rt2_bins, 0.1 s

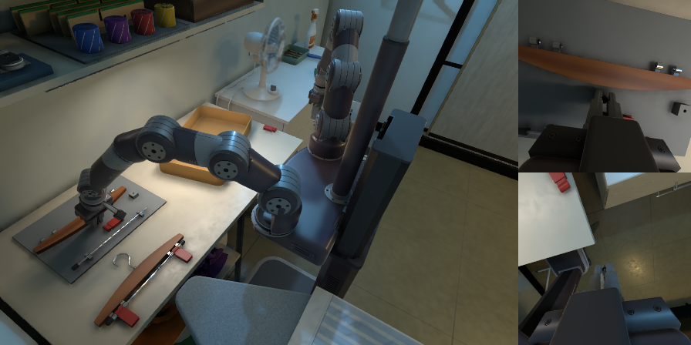R 214 -482 953, 0 -1 -100, -9 -100 1, 8. L 584 405 853, 32 0 -95, 0 -100 0, 12. Base. Camera -137 708 1678, 33 -66 -67, -85 -51 8

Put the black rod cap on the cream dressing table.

0 128 128 128 128 128 128 255 128 121 139 128 128 126 254 128 128 128
